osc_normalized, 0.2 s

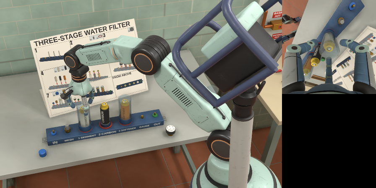R 585 -143 161, -1 0 -100, 64 -77 -1, 67, tips 0 -42 147, 35 21 147, -36 20 147. Base. Camera -3 930 1266, 22 -72 -65, -95 -30 1

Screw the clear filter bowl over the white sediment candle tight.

[0.000, 0.000, 0.000, -0.005, -0.001, 0.068, 0.06, 0.000, 0.000, 0.000, 0.000, 0.000, 0.000, 0.000, 0.000, 0.000, 0.000, 0.000, 0.000]
